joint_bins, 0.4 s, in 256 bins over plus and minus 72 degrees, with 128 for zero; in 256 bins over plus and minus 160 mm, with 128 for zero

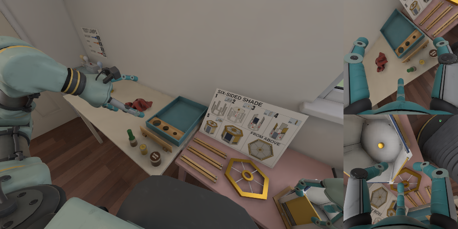R joints 96 83 -97 133 -124 108 95, 317 -379 153, -1 1 -100, -19 98 1, 62, tips 0 -40 147, 33 20 147, -33 19 147. L joints 62 71 -12 144 -124 115 -97, 381 278 374, 66 -31 -68, -54 -83 -15, 142, tips 0 82 147, 71 -41 147, -71 -41 147. Torso joints 306. Base. Camera 103 26 608, 71 23 -66, 31 -95 0

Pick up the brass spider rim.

132 98 127 117 133 126 148 117 128 128 128 128 128 128 128 128 128 129 128 127 128 128 128 128 255 128 128 128 128 128 128 128 128 128 127 128 128 128
